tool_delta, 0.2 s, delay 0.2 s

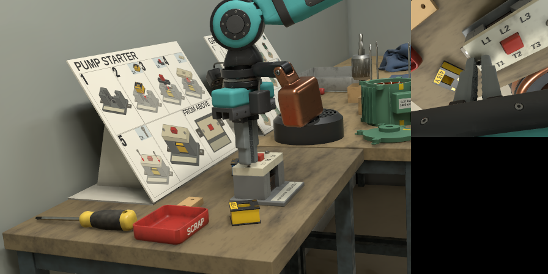R 51 248 988, 0 100 -1, 69 0 72, 7. Camera 1090, -2 21 98, 100 9 0

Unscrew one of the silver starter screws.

R499500498499501456493
